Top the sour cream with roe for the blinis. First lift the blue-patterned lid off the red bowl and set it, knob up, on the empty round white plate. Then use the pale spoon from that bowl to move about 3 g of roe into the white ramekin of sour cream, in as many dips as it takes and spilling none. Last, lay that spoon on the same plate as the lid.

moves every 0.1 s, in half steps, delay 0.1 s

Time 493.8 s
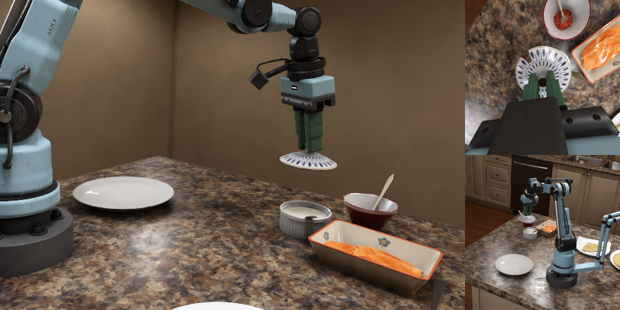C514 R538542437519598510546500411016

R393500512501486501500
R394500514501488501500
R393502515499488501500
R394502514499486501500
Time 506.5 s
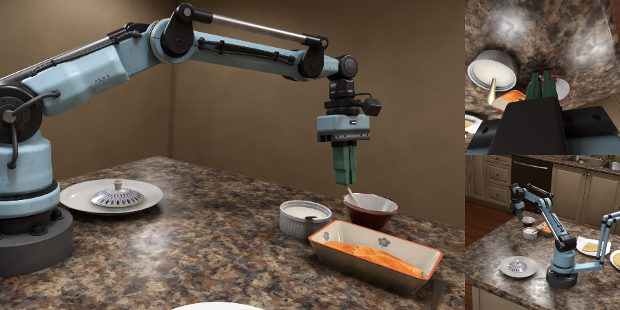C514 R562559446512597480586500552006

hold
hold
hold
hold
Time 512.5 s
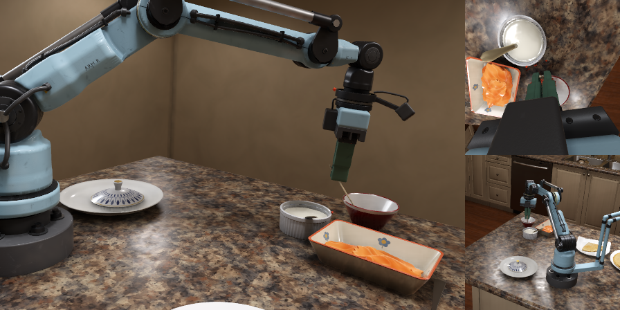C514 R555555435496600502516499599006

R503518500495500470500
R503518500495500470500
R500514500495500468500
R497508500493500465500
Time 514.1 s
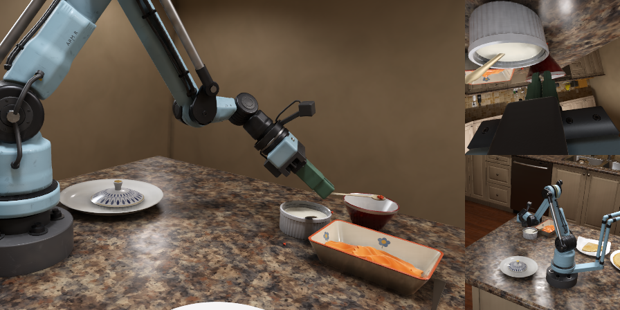C514 R552561436577562489515499599006

R500500500
hold
hold
R494500500
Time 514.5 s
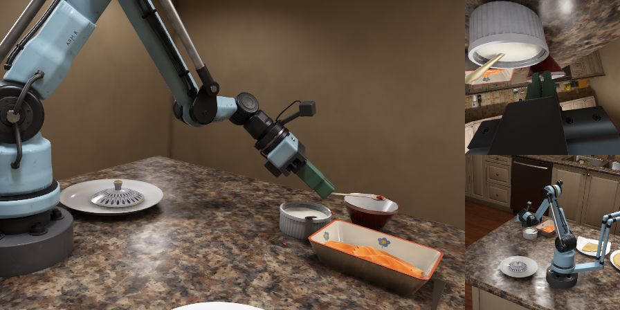C514 R552561436577563489515499599006

R469494500500500503500
R442488502
R428486502501500504500
R425488502
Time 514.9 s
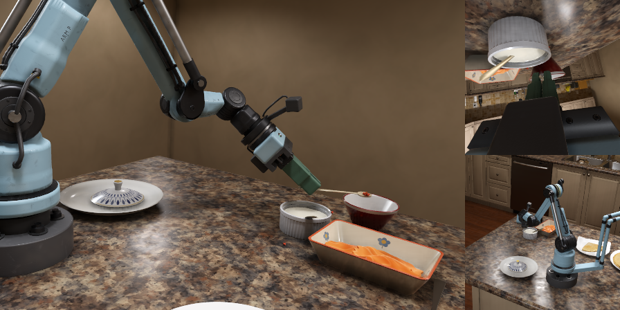C514 R543560436576564489515499599006

R428488502500500506500
R428486502500500506500
R428486502500500506500
R428488502500500506500
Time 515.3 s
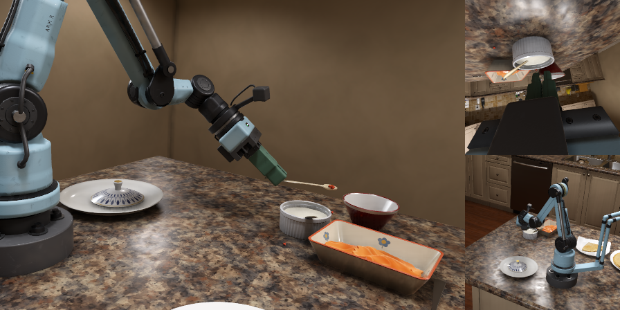C514 R527557437574566489515499599006

R428488502501500504500
R432486503503500506500
R448482502502500513500
R469478500503500523500
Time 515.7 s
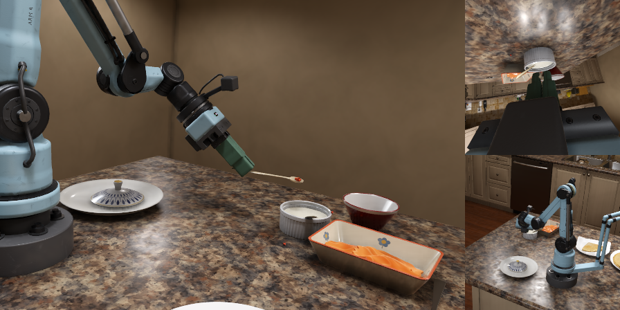C514 R512554437571570490515499599006

R490472499505500530500
R504470499505500532500
R508472500505500532500
R508474500505500530500
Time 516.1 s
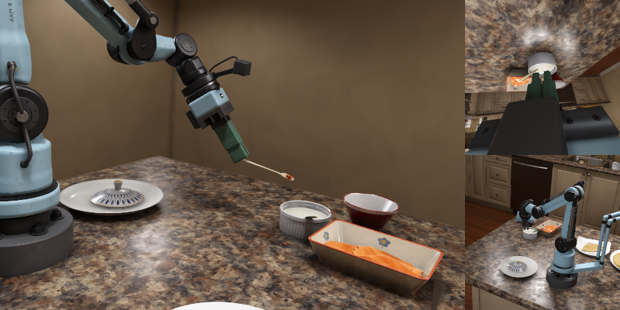C514 R510548437554584492515500599006

R510476498504500527500
R511478497504500527500
R511480497504500527500
R513482498506500525500
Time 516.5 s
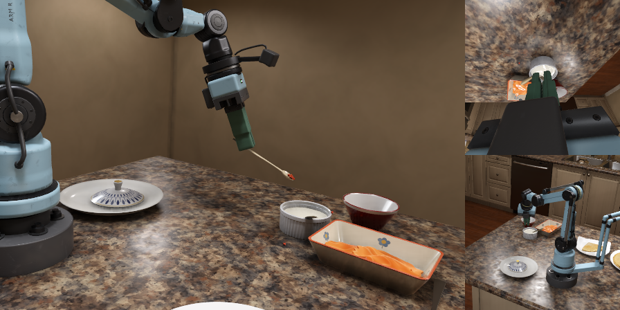C514 R512542436534594495515499599006

R516482498504500527500
R514482497504500527500
R514482497504500527500
R516484498504500524500
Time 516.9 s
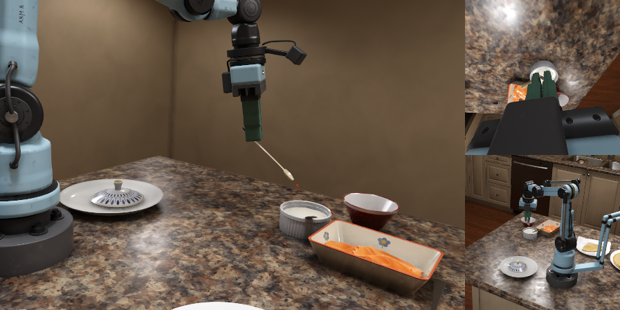C514 R515538436515599499515499599006

R510490498502500516500
R504498499
hold
hold
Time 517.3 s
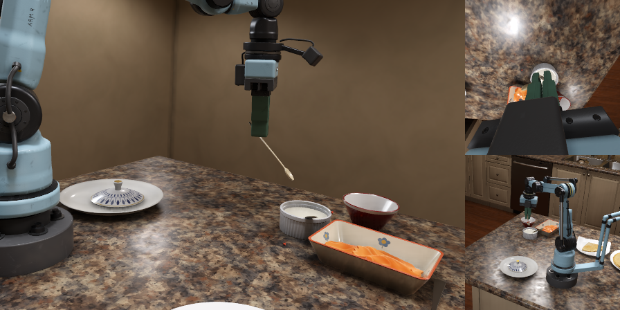C514 R517537436505600500516499599006

hold
hold
hold
hold
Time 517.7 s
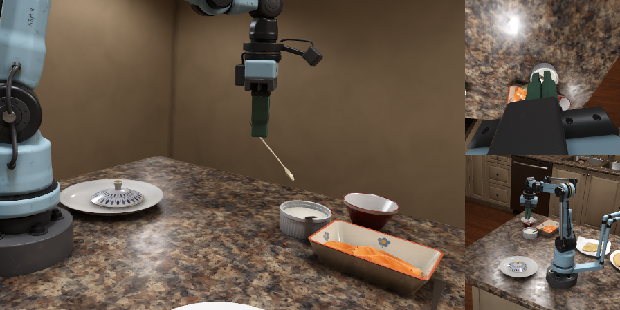C514 R517537436505600500516499599006

hold
hold
hold
hold
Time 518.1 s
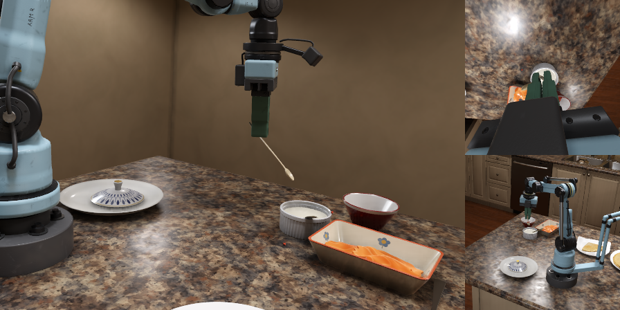C514 R517537436505600500516499599006

hold
hold
hold
hold
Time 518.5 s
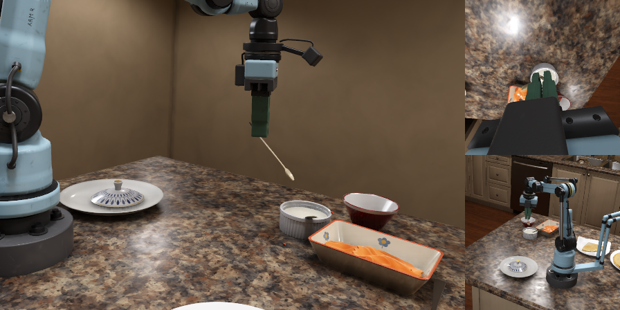C514 R517537436505600500516499599006

hold
hold
hold
hold
